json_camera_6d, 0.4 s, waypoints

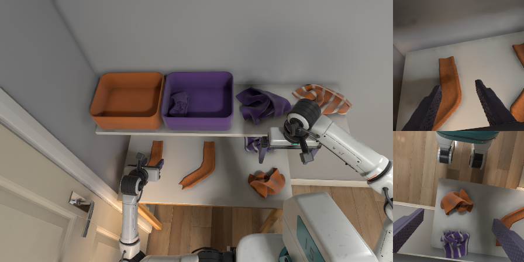R 280 92 862, 8 51 86, -99 -1 10, 128. L -187 134 1157, 14 -20 97, 99 5 -14, 63. Base. Camera 1923, -8 -51 -86
{"right": {"position": [0.280, 0.092, 0.862], "rotation": [-0.063, 0.860, -0.506, -0.994, -0.011, 0.105], "gripper": 0.128}, "left": {"position": [-0.187, 0.134, 1.157], "rotation": [0.024, -0.979, -0.201, 0.989, 0.052, -0.137], "gripper": 0.063}, "base": [0.000, 0.000, 0.000]}

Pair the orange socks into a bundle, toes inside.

{"right": {"position": [0.281, 0.092, 0.862], "rotation": [-0.063, 0.860, -0.507, -0.994, -0.011, 0.105], "gripper": 0.128}, "left": {"position": [-0.201, 0.068, 1.289], "rotation": [0.021, -0.991, -0.131, 0.992, 0.037, -0.120], "gripper": 0.063}, "base": [0.000, 0.000, 0.000]}
